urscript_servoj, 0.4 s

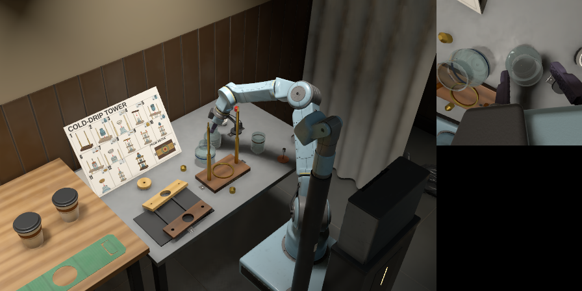R joints -133 -48 -123 89 -46 54 -42, 655 -89 102, 29 24 -93, 64 -77 1, 62. Torso joints 315. Base. Camera -513 946 1285, 57 -52 -63, -68 -74 0
servoj([-2.3219, -0.8352, -2.1548, 1.5572, -0.8036, 0.9392, -0.7300])
rq_move(35)
set_torso([0.315])
set_base([0.000, 0.000, 0.0000])

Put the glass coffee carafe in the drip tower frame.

servoj([-2.3454, -0.8565, -2.1802, 1.5492, -0.8065, 0.9132, -0.7188])
